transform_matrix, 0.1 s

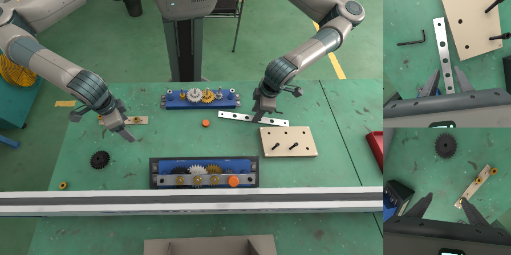R 583 -320 99, -2 7 -100, -96 -28 0, 92. L 587 205 44, 0 0 -100, 94 -35 0, 47. Base. Camera 933 -126 736, -44 7 -90, 18 98 -1
right matrix: 0.278 -0.960 -0.022 0.583 -0.958 -0.279 0.071 -0.320 -0.075 0.002 -0.997 0.099; gripper: 0.092
left matrix: 0.347 0.938 0.004 0.587 0.938 -0.347 -0.002 0.205 -0.001 0.004 -1.000 0.044; gripper: 0.047
base: 0.000 0.000 0.000

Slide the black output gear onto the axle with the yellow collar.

right matrix: 0.270 -0.963 -0.011 0.612 -0.962 -0.270 0.035 -0.381 -0.037 0.001 -0.999 0.086
left matrix: 0.347 0.938 0.003 0.587 0.938 -0.347 -0.003 0.205 -0.001 0.004 -1.000 0.044
